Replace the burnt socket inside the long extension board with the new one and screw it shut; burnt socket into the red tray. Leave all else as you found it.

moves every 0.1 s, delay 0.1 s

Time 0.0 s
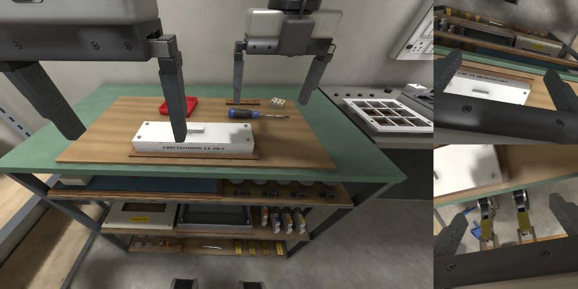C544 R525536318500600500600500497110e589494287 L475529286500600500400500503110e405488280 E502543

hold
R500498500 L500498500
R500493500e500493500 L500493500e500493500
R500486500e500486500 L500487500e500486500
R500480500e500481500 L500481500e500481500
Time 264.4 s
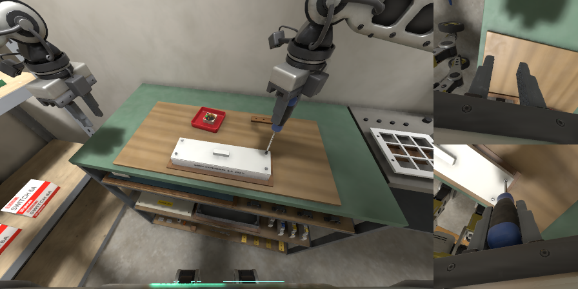C551 R539564323500600500588500547029e603519291 L417573333500600500520500598032e381516271 E500550

R500503500500557500500e500495499
R500503500500557500500
R500503500500557500500
R500503500500557500500e501494498
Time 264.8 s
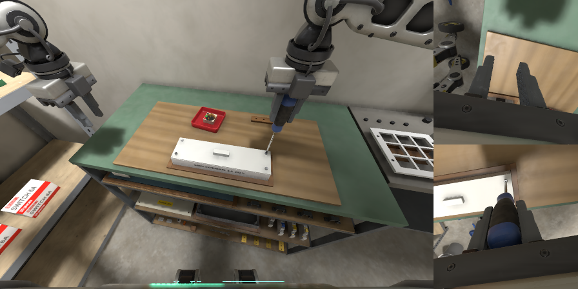C551 R539564323500600500594500467029e603517291 L417573333500600500520500598032e381516271 E500550

R500503500500557500500
R500503500500557500500
R500503500500557500500
R500503500500557500500
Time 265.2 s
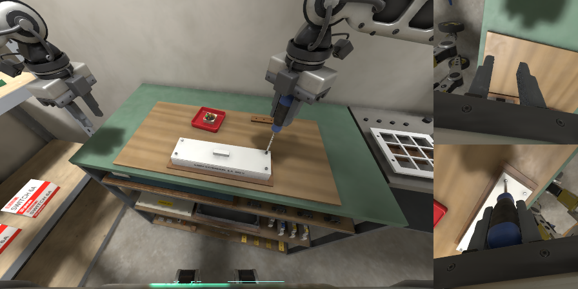C551 R539564323500600500539500408029e603515291 L417573333500600500520500598032e381516271 E500550

R500503500500557500500e501494498
R500503500500557500500
R500503500500556500500
R500503500500556500500
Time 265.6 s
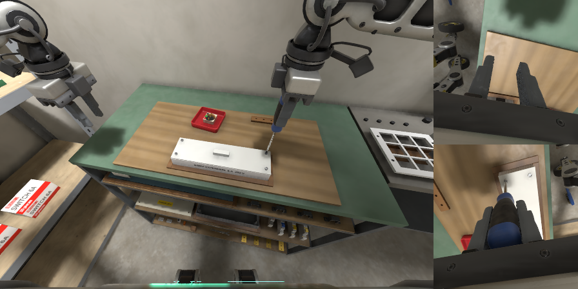C551 R539564323500600500459500409029e603512290 L417573333500600500520500598032e381516271 E500550

R500503500500557500500e500494498
R500503500500557500500
R500503500500557500500
R500503501500557500500
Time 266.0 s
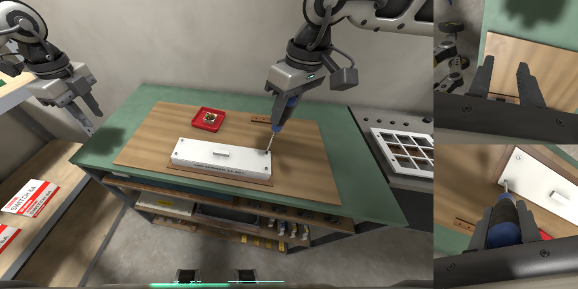C551 R539564323500600500405500468029e603510290 L417573333500600500520500598032e381516271 E500550

R500503501500557500500e499493499
R500503501500557500500
R500503500500557500500
R500503500500557500500
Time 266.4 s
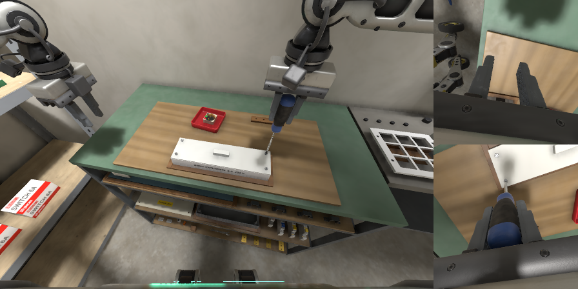C551 R539564324500600500413500549029e602508289 L417573334500600500520500598032e381516271 E500550

R500503500500553500500e499493498
R500503500500534500500
R500503500500514500500
hold
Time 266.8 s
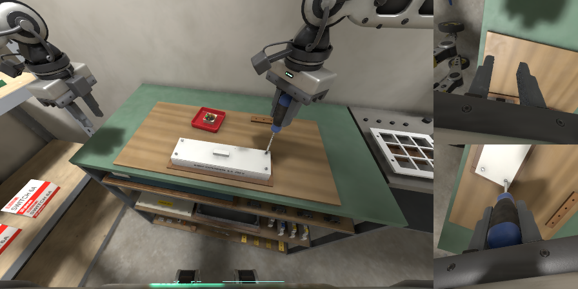C551 R539564323500600500456500590029e602506289 L417573333500600500520500598032e381516271 E500550

hold
R500500500500508500500
R500497501500511500500
R500496501500489500500
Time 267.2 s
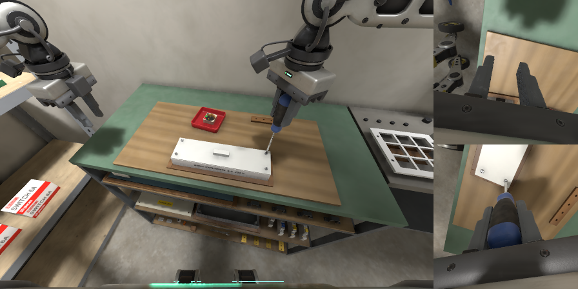C551 R539564323500600500463500593029e602505288 L417573333500600500520500598032e381516271 E500550

R500497500500461500500
R500499499500447500500
R500499500500445500500
R500500500500444500500e501505501
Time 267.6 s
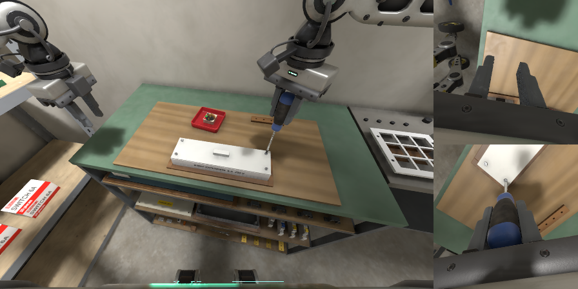C551 R539563323500600500419500559029e602508289 L417573333500600500520500598032e381516271 E500550

R500500500500444500500
R500500500500444500500
R500500500500445500500
R500500500500445500500e502504500
